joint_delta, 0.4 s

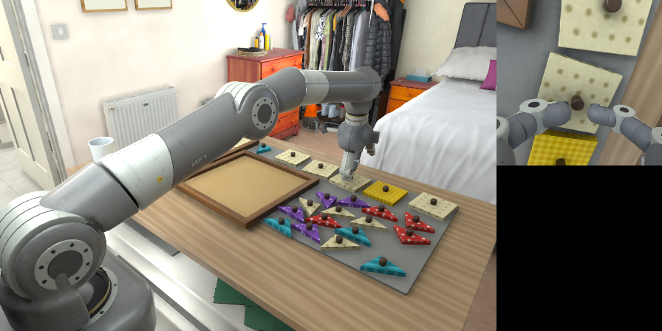R joints 5 68 -6 30 -16 87 -44, 867 -75 42, 16 3 -99, 97 18 16, 17, tips 0 -21 158, 30 125 157, 0 19 161, -30 122 159. Torso joints 799. Base. Camera -46 -461 533, 67 59 -44, 66 -75 -1

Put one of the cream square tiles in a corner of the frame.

R500499503514505482506486t500506499i500500500m500491499r500502498 B500500500
